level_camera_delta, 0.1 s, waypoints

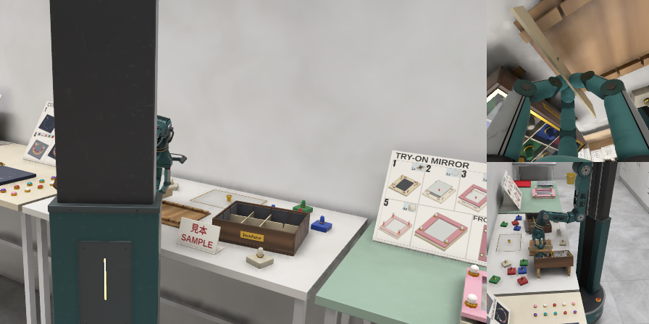R -273 474 1479, -7 99 -12, 4 -12 -99, 0, tips 0 -7 151, 9 5 152, -6 3 152. Base. Camera 538, 1 23 97, 100 -6 0

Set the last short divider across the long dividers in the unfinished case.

R550470480500501501504t500514491i481489486m518489486
